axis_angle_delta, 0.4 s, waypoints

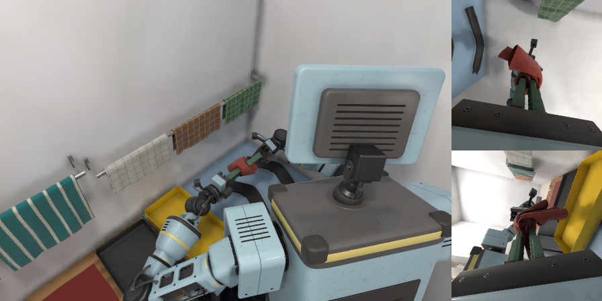R 456 126 286, -55 83 0, 34 22 -91, 12. L 418 182 287, 59 -81 -1, -6 -5 100, 7. Base. Camera -265 391 1099, 70 -17 -70, -21 -98 2

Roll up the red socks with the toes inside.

right position: 1.0 0.7 -0.8; rotation: 0.09 -0.92 -0.37 0.2; gripper: 1.0
left position: 0.3 1.8 -0.8; gripper: 0.9
base: 0.0 0.0 0.0
